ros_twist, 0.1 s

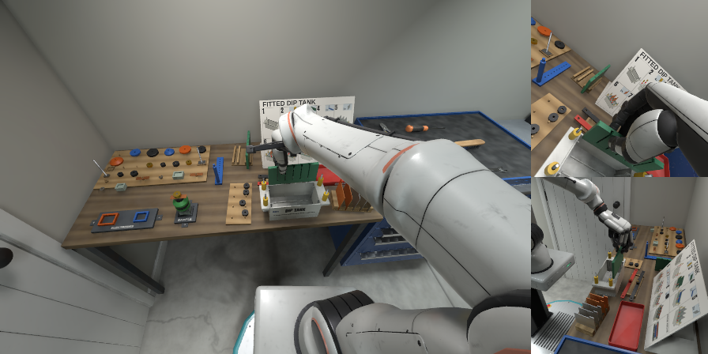R 523 102 196, 4 -6 -100, 99 10 3, 5, tips 22 54 176, 34 79 178, 10 79 178, -15 61 80, -31 59 72. Base. Camera 19 157 710, 66 0 -75, 1 -100 0

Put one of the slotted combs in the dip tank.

twist: {linear: {x: -0.003, y: 0.004, z: -0.011}, angular: {x: 0.00, y: 0.00, z: 0.00}}
gripper: {position: 0.000}
thumb: {thumb_x: 0.000, thumb_y: 0.000, thumb_z: 0.000}
index: {index_x: 0.000, index_y: 0.000, index_z: 0.000}
middle: {middle_x: 0.000, middle_y: 0.000, middle_z: 0.000}
ring: {ring_x: 0.000, ring_y: 0.000, ring_z: 0.000}
little: {little_x: 0.000, little_y: 0.000, little_z: 0.000}
cmd_vel: {linear: {x: 0.000, y: 0.000}, angular: {z: 0.00}}
